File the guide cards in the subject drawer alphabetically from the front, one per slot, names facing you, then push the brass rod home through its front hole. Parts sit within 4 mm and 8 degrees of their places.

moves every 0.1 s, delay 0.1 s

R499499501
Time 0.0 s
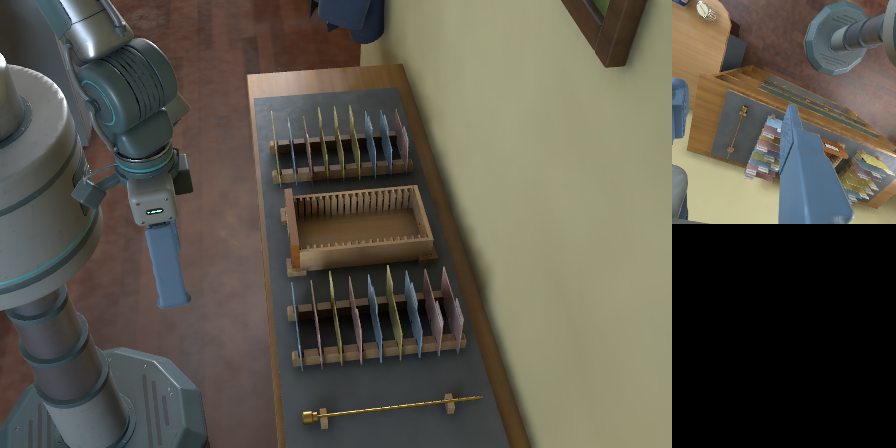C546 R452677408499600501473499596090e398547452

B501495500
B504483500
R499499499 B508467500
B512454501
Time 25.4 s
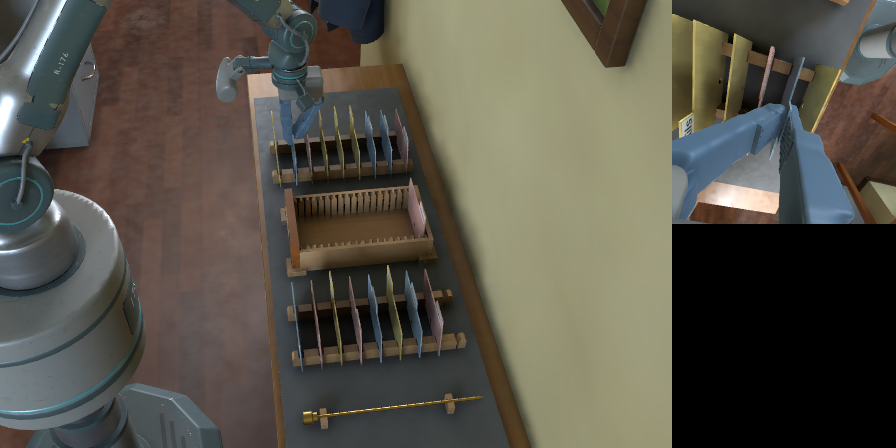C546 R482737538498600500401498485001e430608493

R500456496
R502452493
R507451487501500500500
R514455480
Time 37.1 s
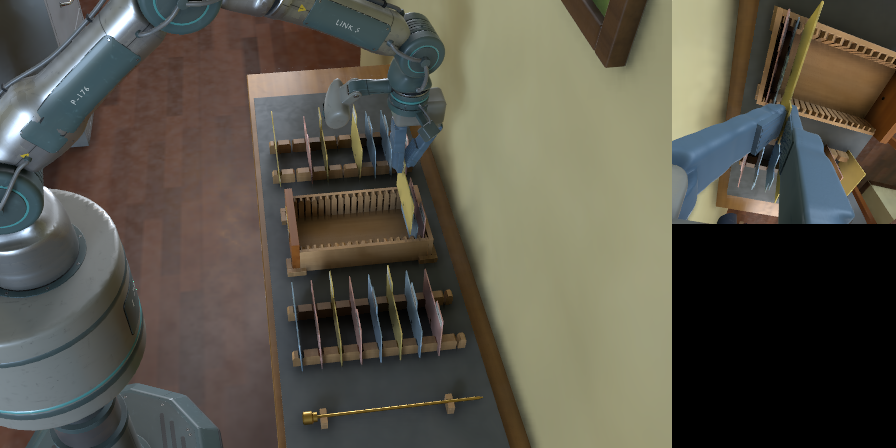C546 R534724501498600503401498485001e452618474

hold
R498503500500501501500
R498507500
R499507498
R499505497
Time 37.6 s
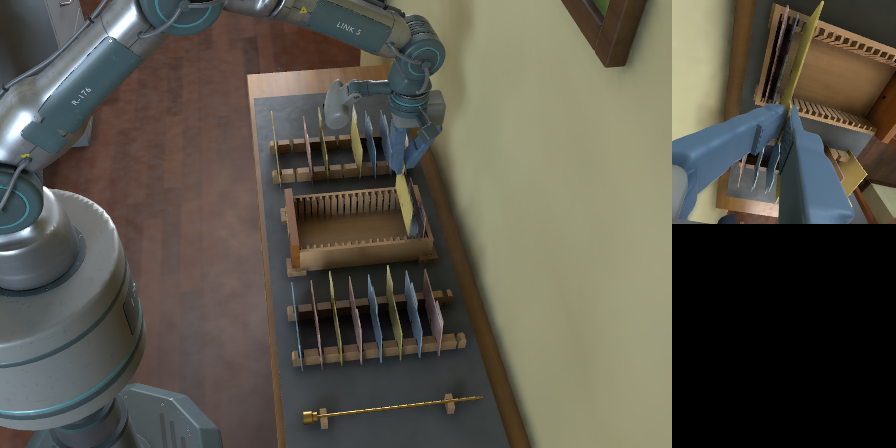C546 R533726501497600503401497486001e453619474

R498508498499500499500
R498514501498500499500
R499519503497500500500
R499521503497500500500
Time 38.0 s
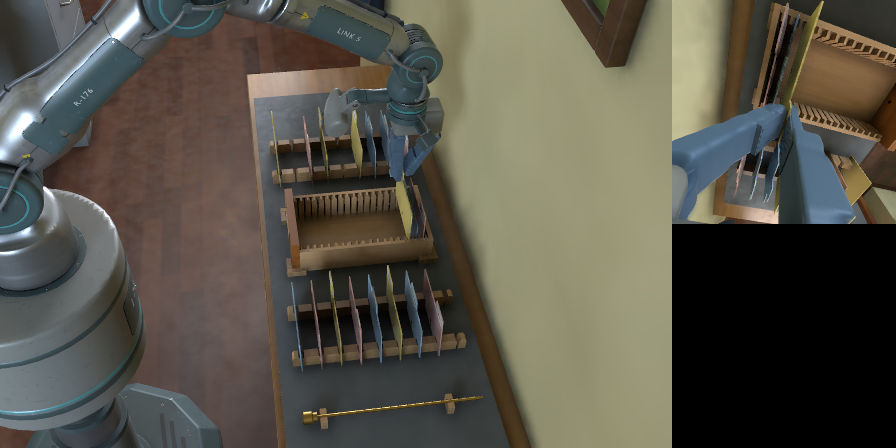C546 R533732501498600500401498486001e455621475

R499519501
R499513500
R498506499
R499501499
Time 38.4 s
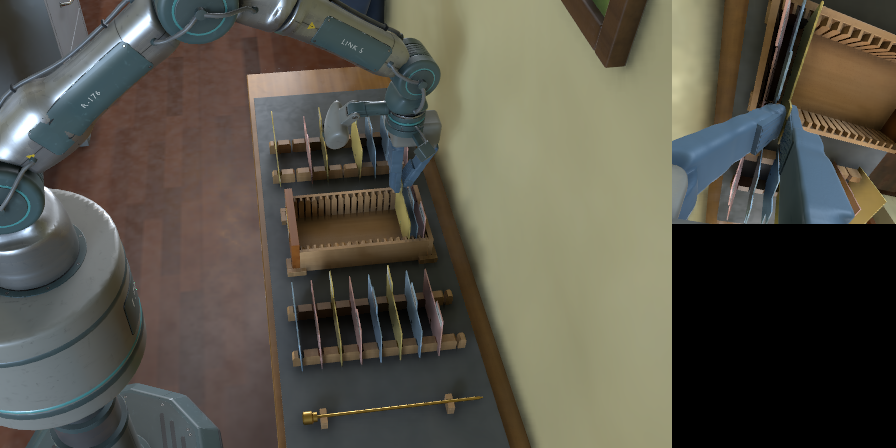C546 R533738502498600499401498486001e457624477

hold
hold
R499499499500500500510
R499499500500500500503
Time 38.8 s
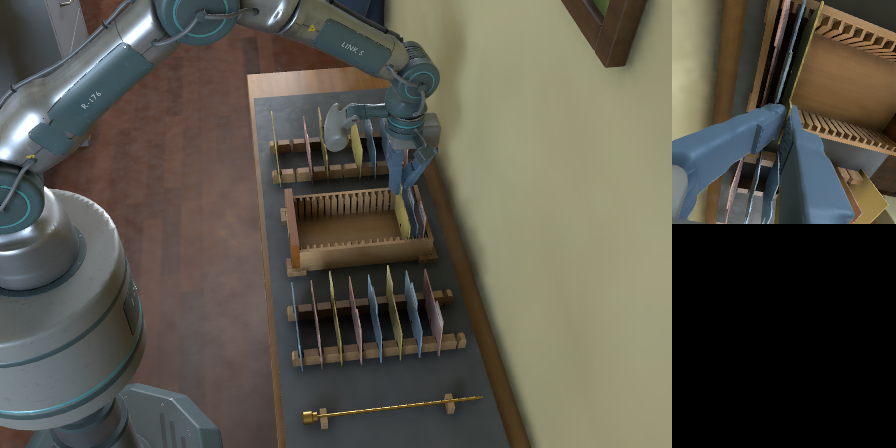C546 R533738501498600499401498486008e457624477

R499491500
R499480500
R497465495
R494455487
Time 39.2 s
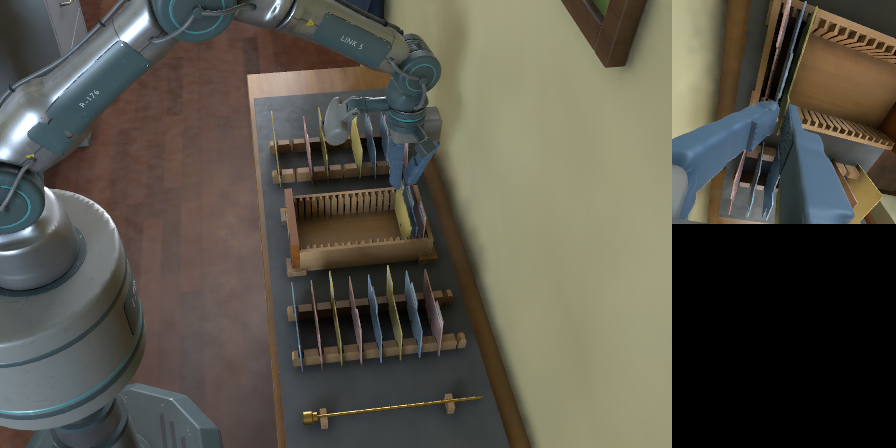C546 R533731501498600499401498486008e454621476

R491457474
R488468459
R486482448
R485492444
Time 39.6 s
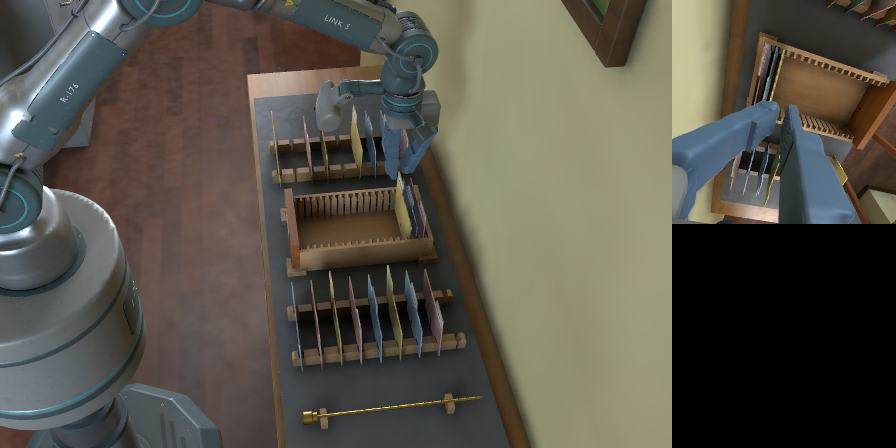C546 R529717483498600500401498486008e447611467

R484500443
R484505443
R484508444
R485509444
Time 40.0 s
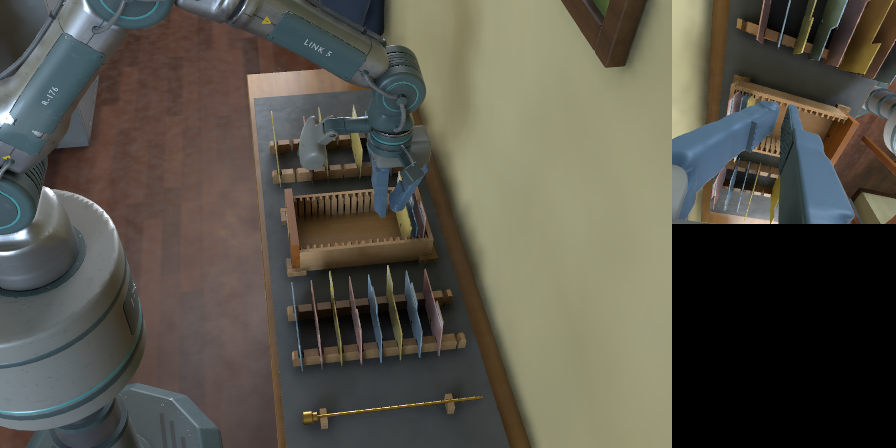C546 R523720463498600500401498486008e442606456

R485510445
R484512445
R484513446
R485513447
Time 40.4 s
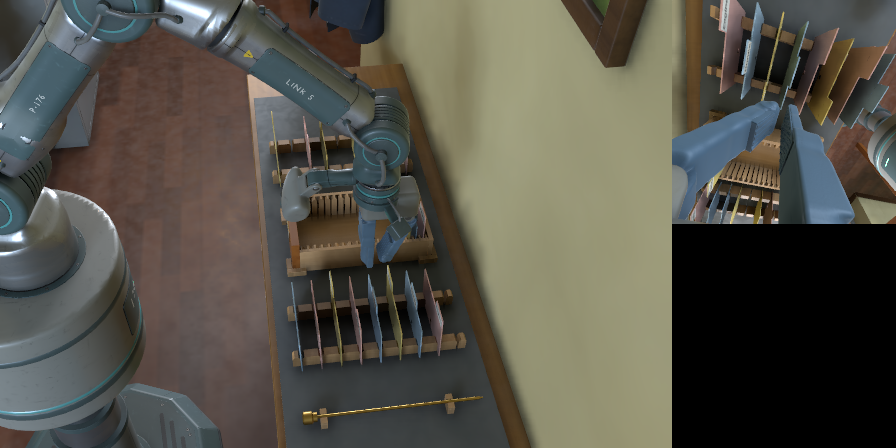C546 R518725440498600500401498486008e441605446

R486512453
R489510463
R492507475
R495505487
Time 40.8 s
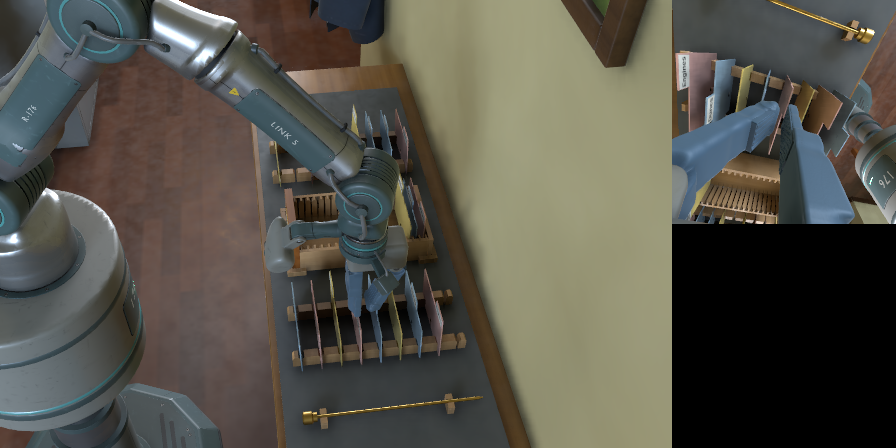C546 R514730423498600500401498486008e441606439

R497502495
hold
R499498500500500500500
hold
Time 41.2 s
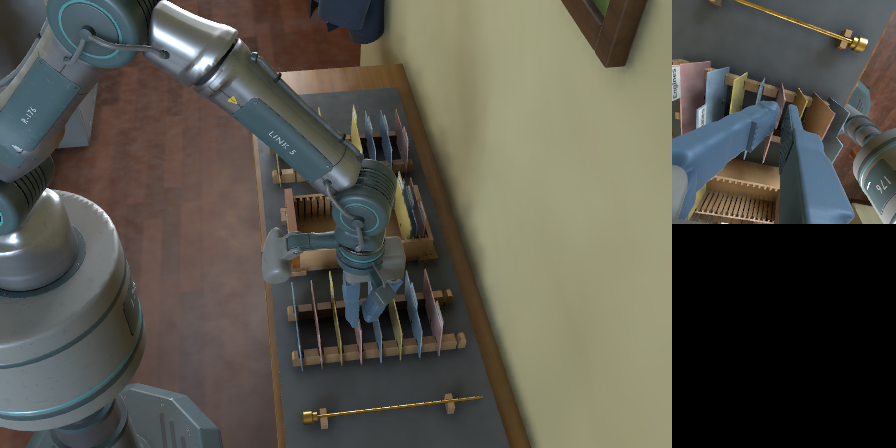C546 R513730422498600500401498486008e441606438

hold
R498509502
R498518502
R500521502
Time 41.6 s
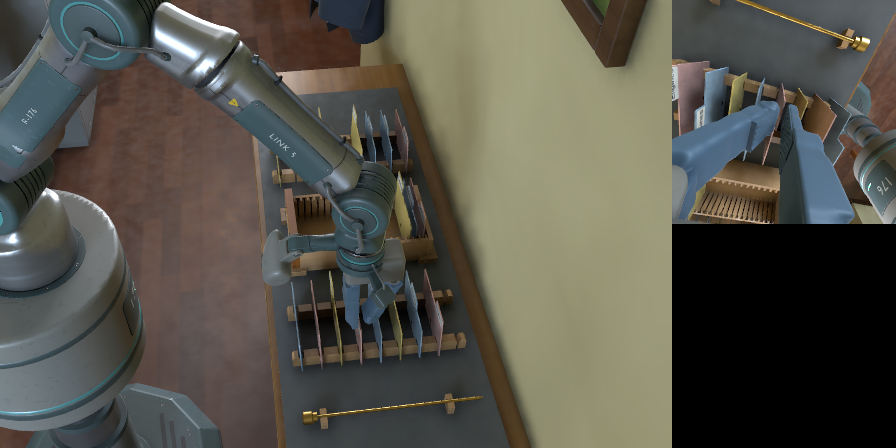C546 R513734422498600500401498486008e443608438

R503516501
R503510502
R503506502
hold
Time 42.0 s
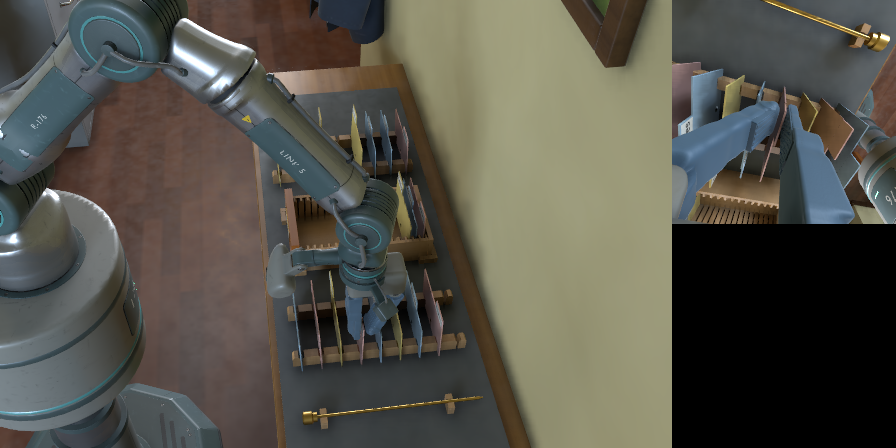C546 R515740423498600500401498486008e447611437

hold
hold
R498498500500500500492
hold
hold
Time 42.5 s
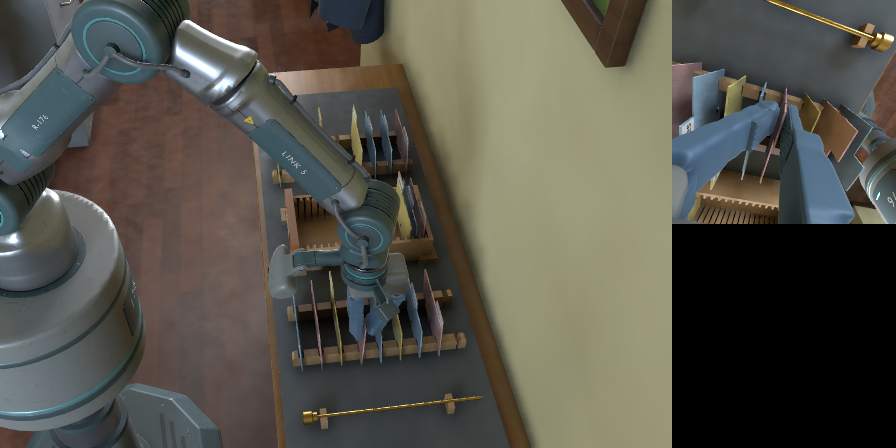C546 R515740423498600500401498486001e447611437

R499499501
hold
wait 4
R499499502
hold
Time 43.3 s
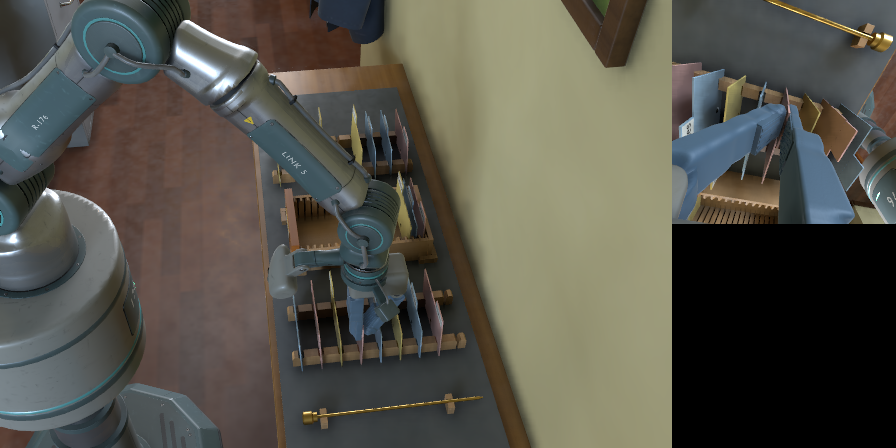C546 R515740423498600500401498486001e447611437

hold
hold
R498486500
R498471501
R498455506
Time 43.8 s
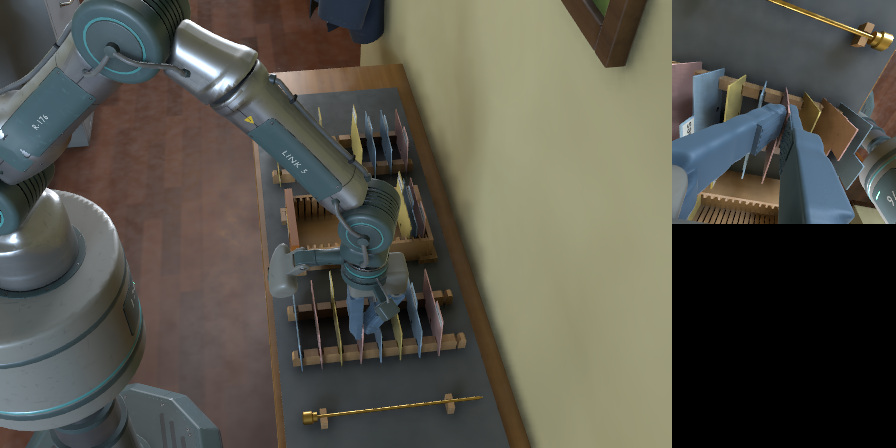C546 R515737423498600500401498486001e444609438

R498450513499500500500
R500452526
R503460538499500500500
R507472548
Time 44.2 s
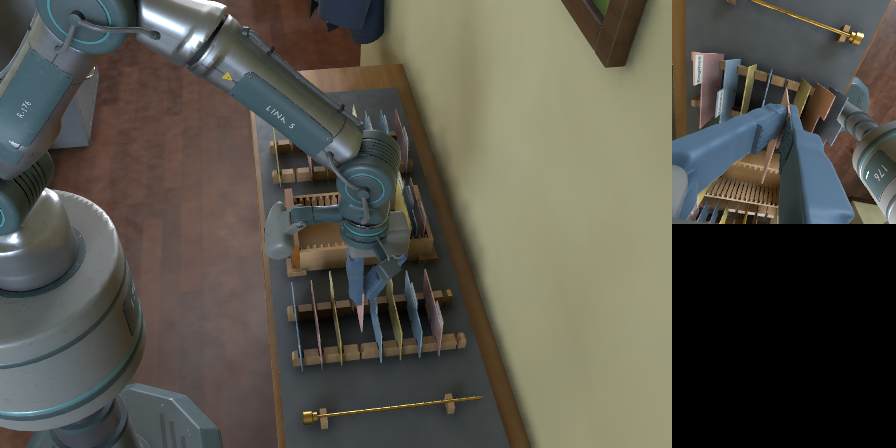C546 R515718430498600499401498486001e436602444

R510482553
R513493555500500500500
R516500556
R520506555500500499500
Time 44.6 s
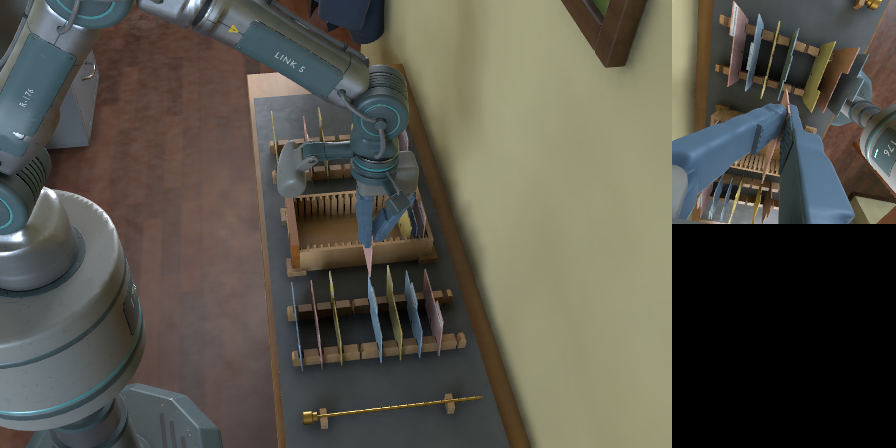C546 R520712452498600497401497486001e438603453

R522509552500500499500
R522513548
R522515542500500499500
R518516532499500499500
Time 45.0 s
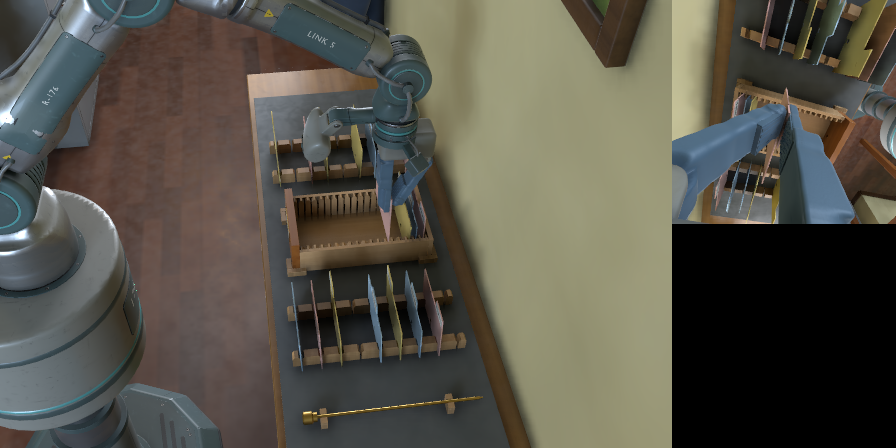C546 R530718475498600496401497486001e447610463

R513515521
R506512510
R501508502
R499504499
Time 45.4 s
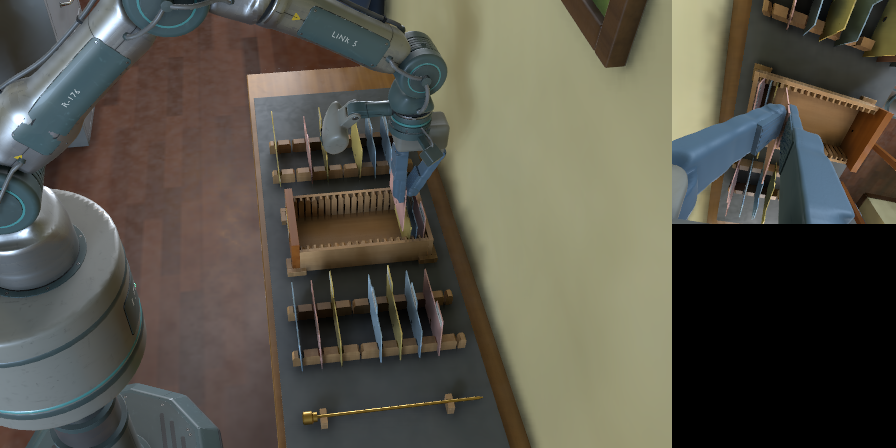C546 R533723480498600495401498486001e451615466

hold
hold
hold
hold
hold
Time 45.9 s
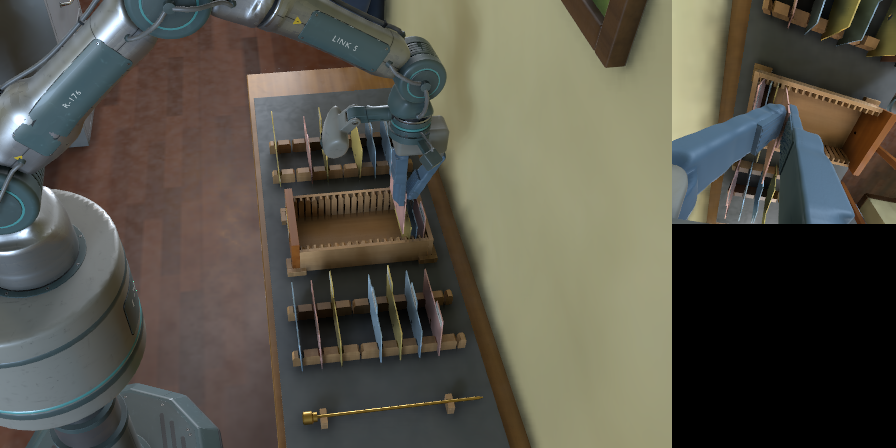C546 R533724480499600495401498486001e451615466

hold
R499498499
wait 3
R499503500
R498507500
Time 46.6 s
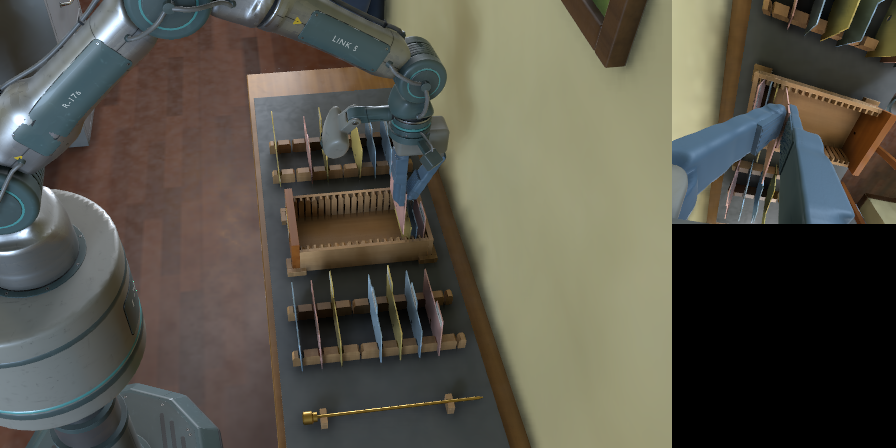C546 R534724480499600495401498486001e451615466

R498508501500499500500
R498506502
R499508501501500500500
R499514499503500500500
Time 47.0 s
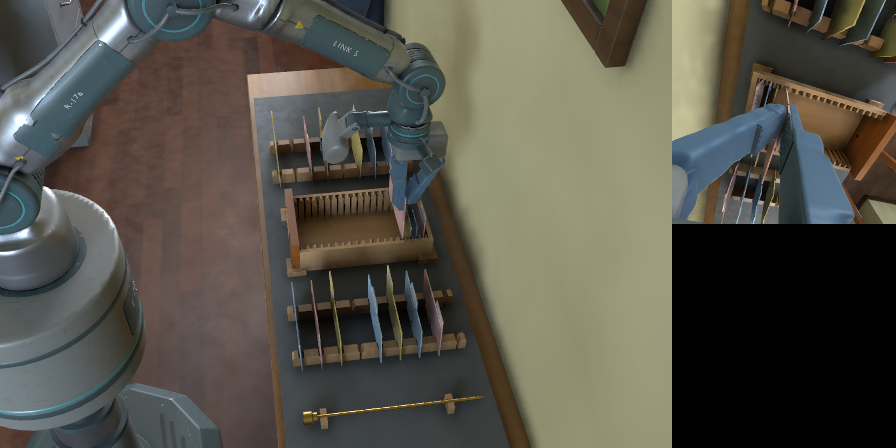C546 R533728480499600496401498486001e452616466

R500519498503500500500
R499521497503500500500
R499518498
R499514499501500500500
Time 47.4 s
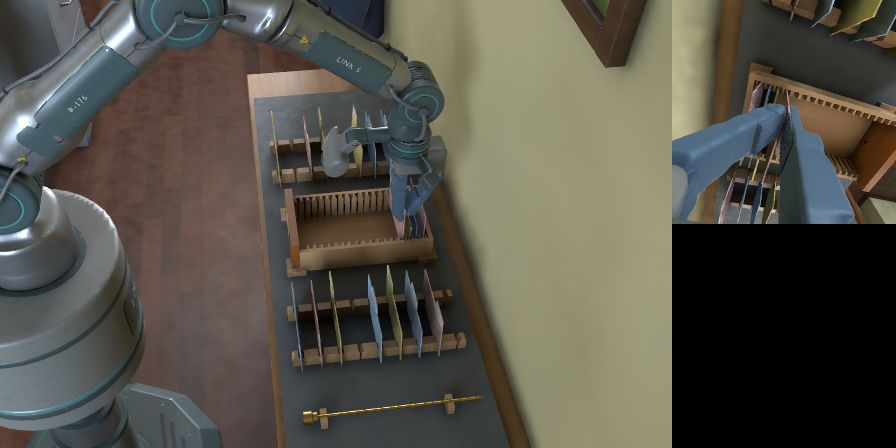C546 R533736480498600499401498485001e455619465

R499506501
hold
hold
hold
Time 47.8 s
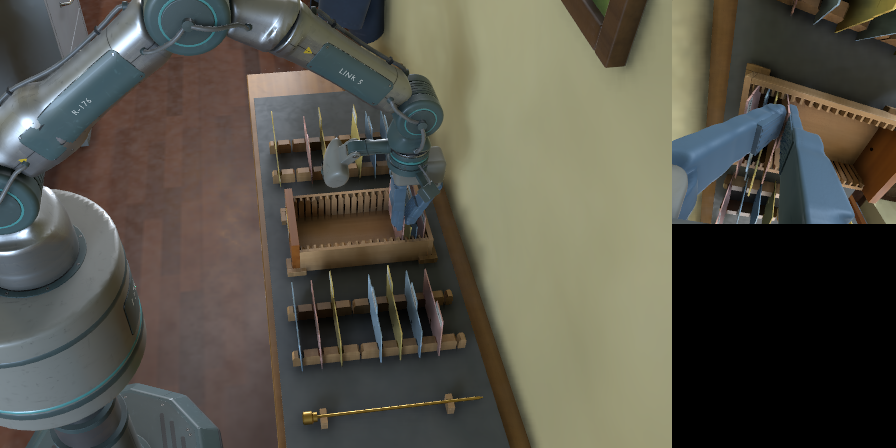C546 R533738480498600500401498485001e456620465

R499499500500500500510
R499499500500500500503
R498492500
R498478500
R500465504
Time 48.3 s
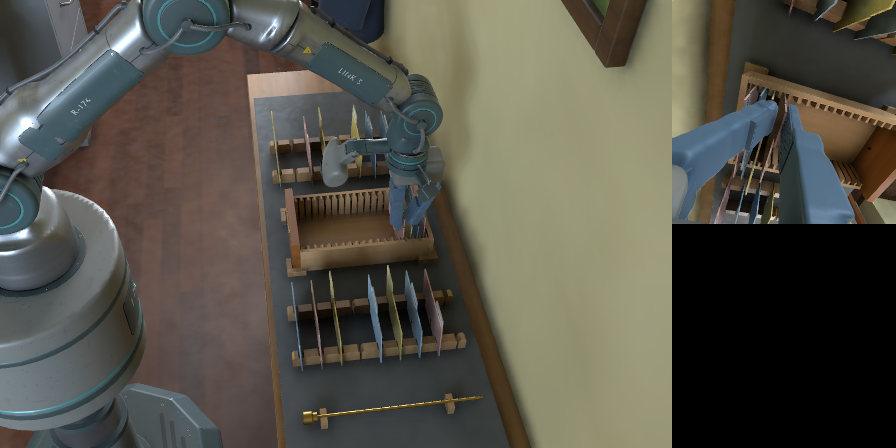C546 R533736480498600500401498485008e455619465

R498456511
R496458524
R495467538
R495482550
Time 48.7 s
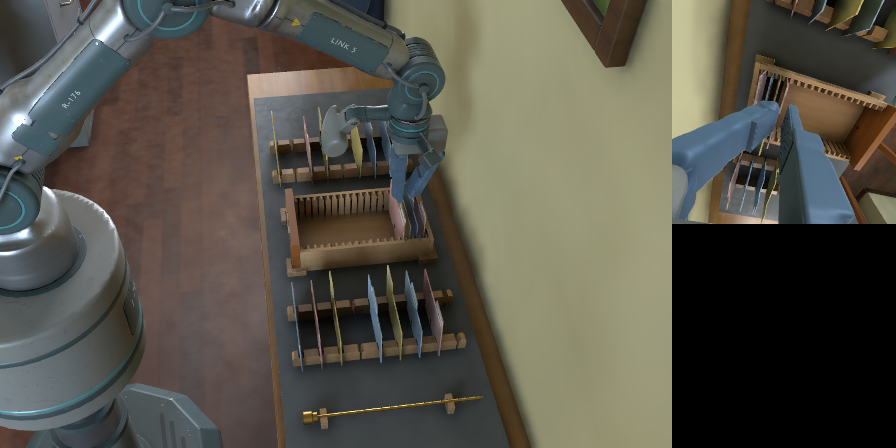C546 R532719489498600500401498485008e449614468

R495493555
R495502556
R496506555
R496510554
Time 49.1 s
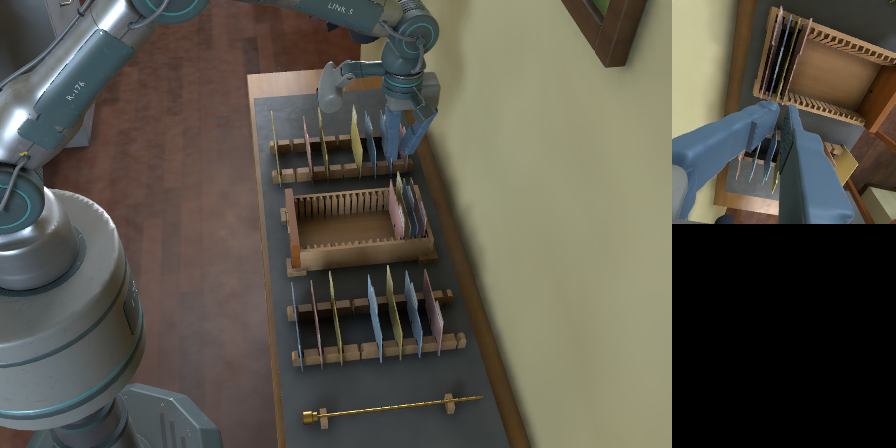C546 R531719508498600499401498485008e450618479

R496513553
R496515552
R496516550
R496515544
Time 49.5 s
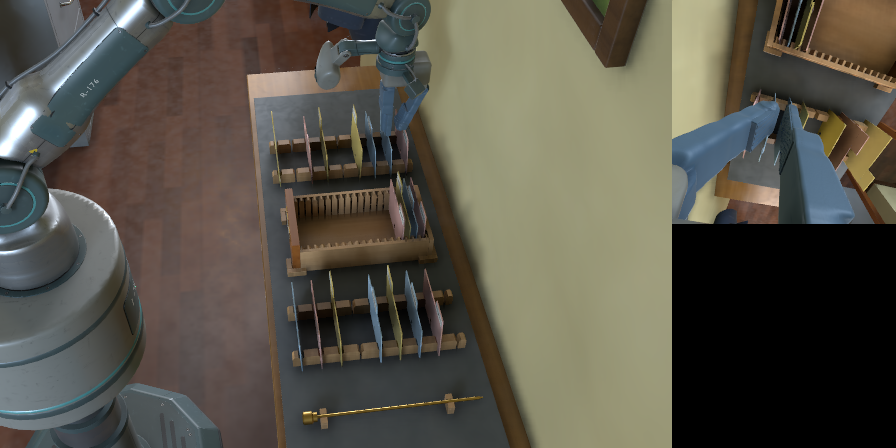C546 R529725533498600499401498486008e452626491

R496512535
R497508523
R498505512
R499503505
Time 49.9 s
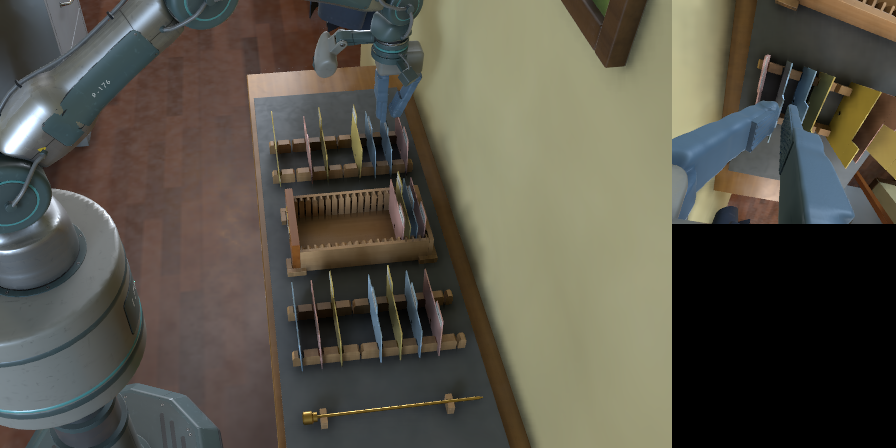C546 R528730544498600499401498486008e453632497

hold
hold
hold
hold
hold
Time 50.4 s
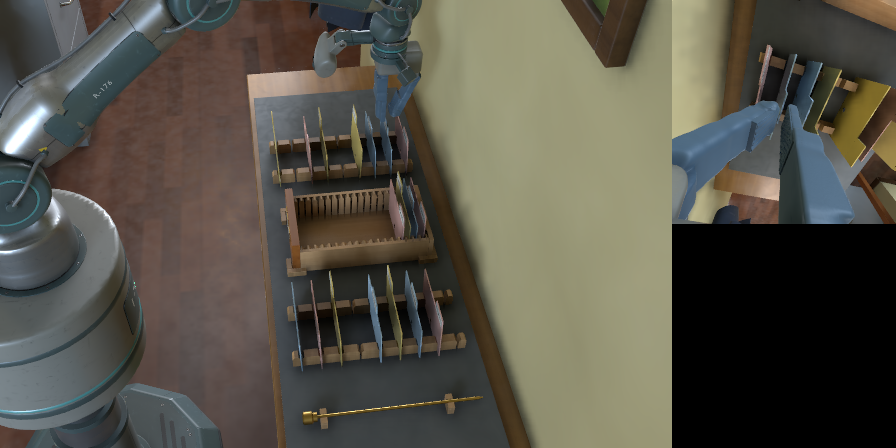C546 R528731545498600499401498485008e453632497

R499498498
R499498497
hold
hold
hold
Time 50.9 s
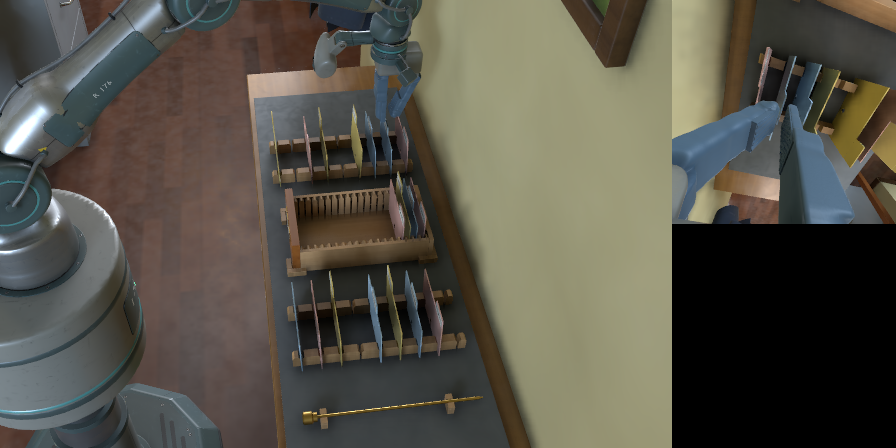C546 R528730544498600499401498485008e453632497

R499509499
R499519499
R501522499
R503516500
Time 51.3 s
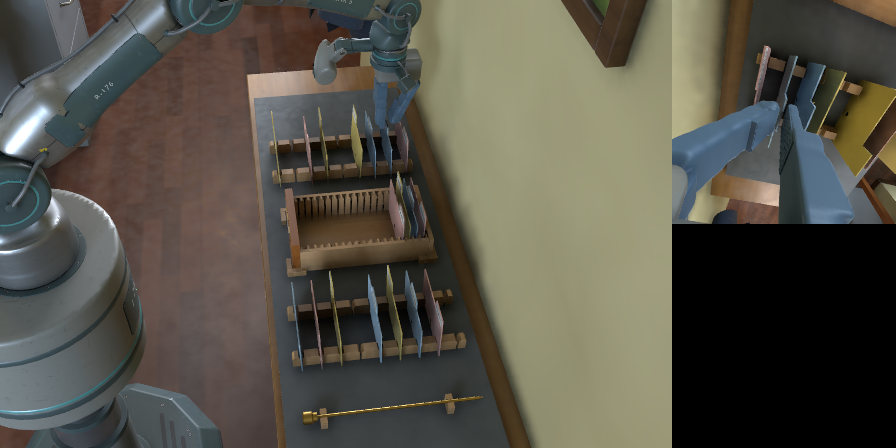C546 R528737545498600499401498485008e454635498

R503509499
R503505499
R502502499
hold
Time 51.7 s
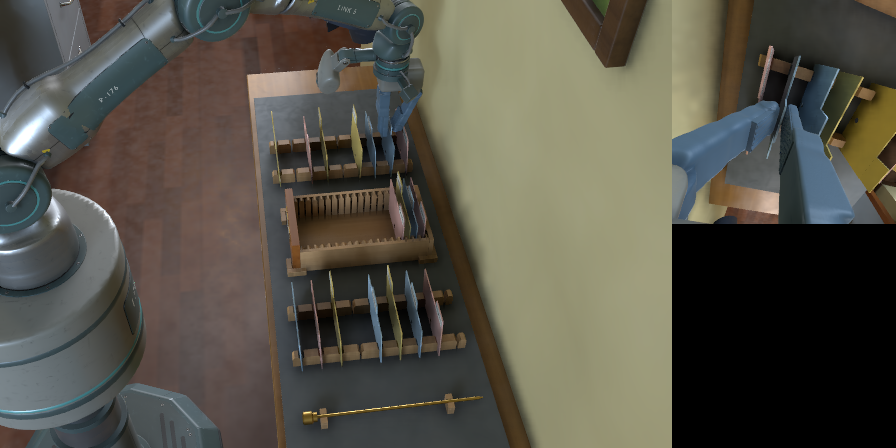C546 R530740545498600499401498485008e456638499

R499498499
R499498499500500500492
R499498499
hold
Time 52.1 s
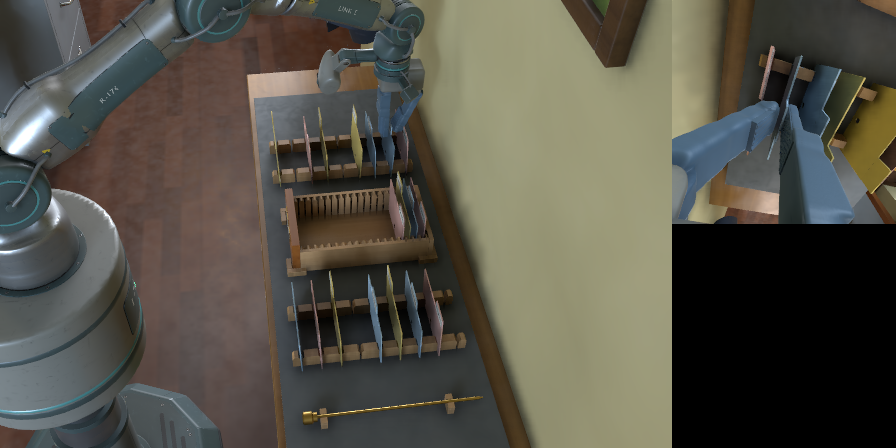C546 R530740545498600499401498485001e456638499

hold
hold
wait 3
R499485499
R499471496
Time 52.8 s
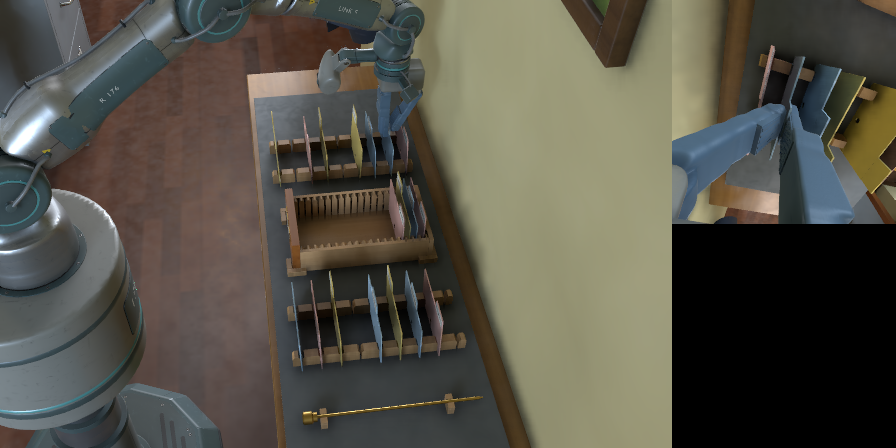C546 R530739545498600499401498485001e456637499

R497462485
R495464471
R494466460501501500500
R495468455
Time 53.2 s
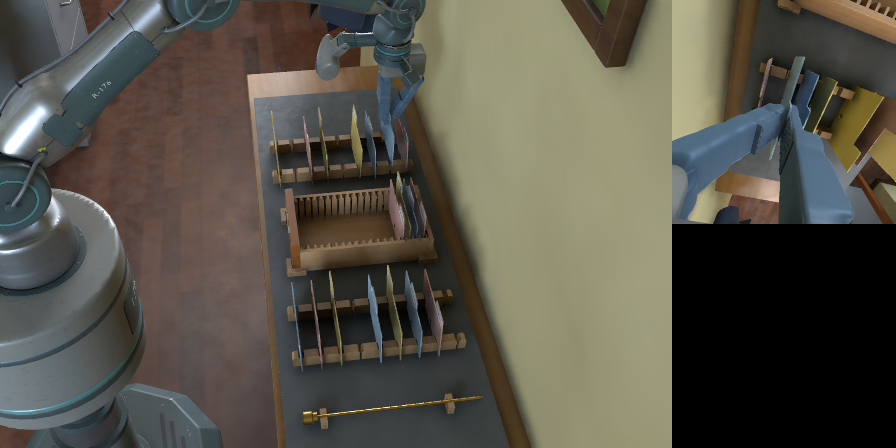C546 R529724535498600500401498486001e451626491

R496470454501500501500
R497472453
R497476450
R497480449500500500500
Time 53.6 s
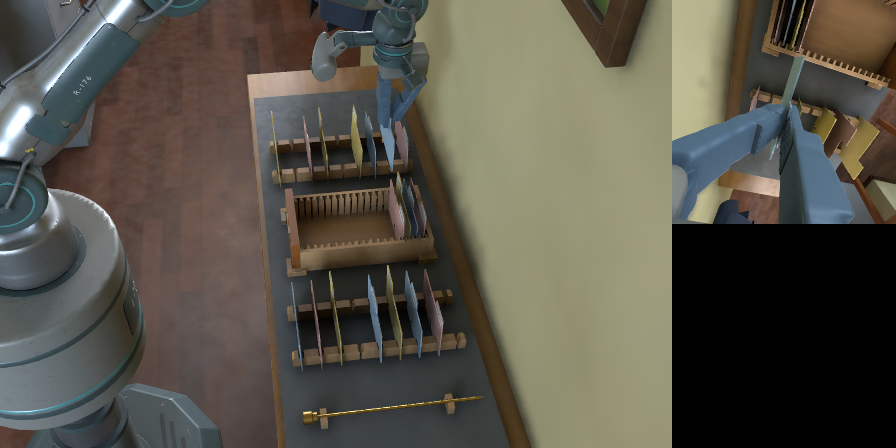C546 R528714519498600502401498486001e447615480

R499488448
R500498448501500500500
R502513455
R502524464
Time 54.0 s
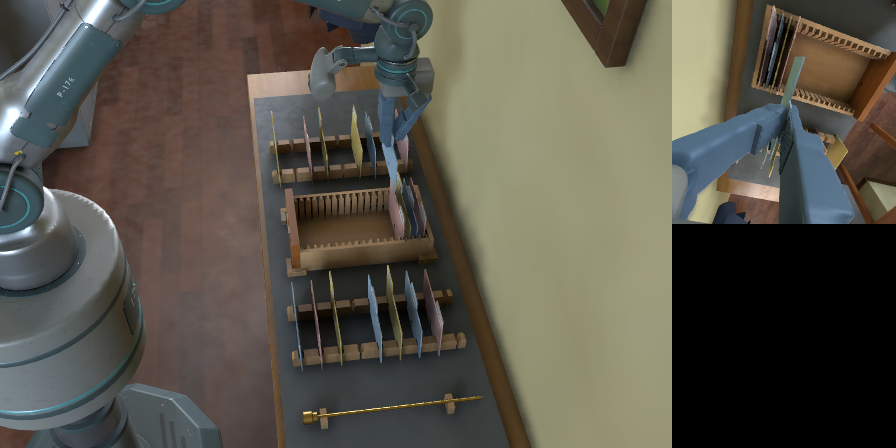C546 R528712498498600503401498485001e445610470

R501527478500500500500
R499524490
R498517497500500500500
R499510500
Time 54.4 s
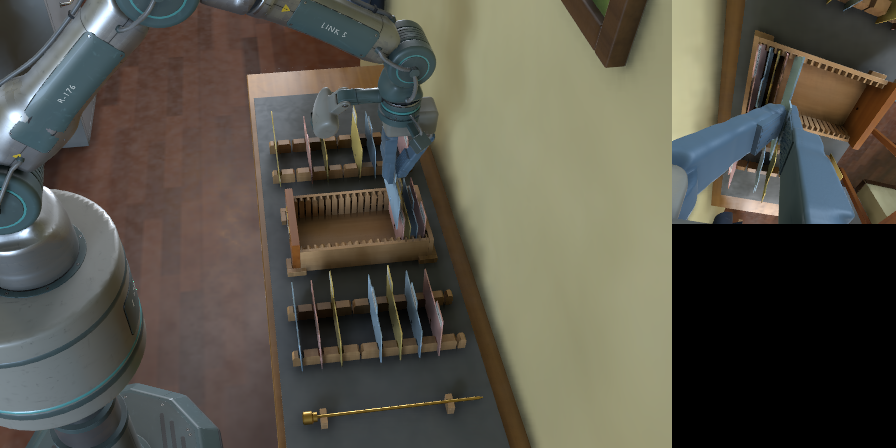C546 R529723490497600504401498485001e448613468

R499504500
hold
hold
hold
